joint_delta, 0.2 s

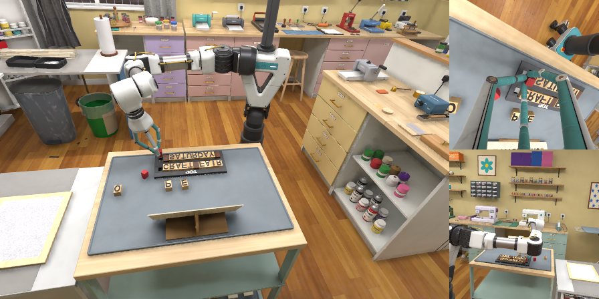R joints 82 75 -67 106 103 -106 -67, 476 -432 67, -19 16 -97, -16 97 19, 10, tips 0 1 199, 13 7 199, -16 9 199. Torso joints 291. Base. Camera 1223 -127 721, -78 -2 -63, -8 99 6

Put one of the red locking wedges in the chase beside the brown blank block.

R483504495499494522494490t500500499i491499498m509498498 B500500500
